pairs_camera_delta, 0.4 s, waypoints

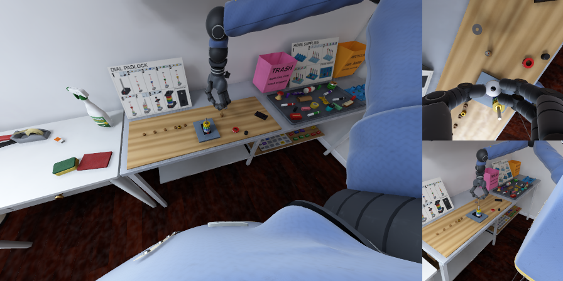R 29 -193 768, 0 61 80, 67 59 -45, 21, tips 0 -23 159, 15 21 160, -15 20 160. Base. Camera 637, 0 -61 -79

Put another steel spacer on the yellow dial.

position x=-67 y=+73 z=-55 rotation rx=-0.5 ry=-0.1 rz=+0.1 grip=-15 thumb thumb_x=+0 thumb_y=+4 thumb_z=-2 index index_x=+0 index_y=-3 index_z=-1 middle middle_x=+0 middle_y=-3 middle_z=-1 | base forward=+0 left=+0 turn_left=+0.0
